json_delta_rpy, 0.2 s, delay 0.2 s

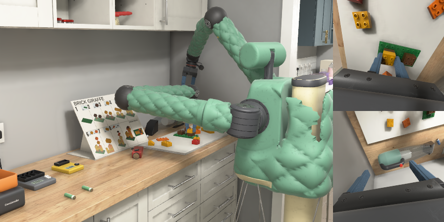R 732 -468 258, 11 14 -98, -1 99 14, 110. L 551 -185 57, 0 0 -100, 100 -2 0, 34. Camera -545 1833 576, 52 -84 -18, -85 -53 0

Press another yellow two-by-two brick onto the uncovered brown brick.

{"right": {"position": {"x": -0.6, "y": 0.0, "z": 0.4}}, "left": {"position": {"x": 0.0, "y": -0.2, "z": 6.9}, "grip": 0.46}}
